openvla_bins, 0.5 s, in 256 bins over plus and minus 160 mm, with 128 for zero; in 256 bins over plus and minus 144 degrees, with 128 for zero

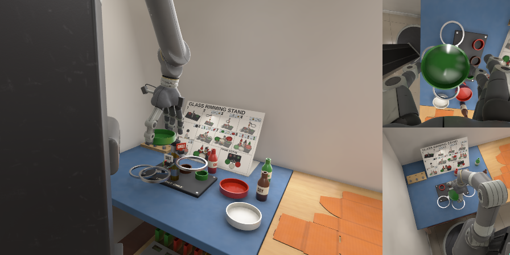R -109 21 852, -19 92 35, 44 -23 87, 106, tips 0 -68 176, 30 95 176, 0 62 178, -30 94 177. Base. Camera 499, 5 -96 -29

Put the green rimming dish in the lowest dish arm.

79 169 183 128 123 126 152 128 128 128 128 128 128 128 128 128 128 128 128 128 128 128
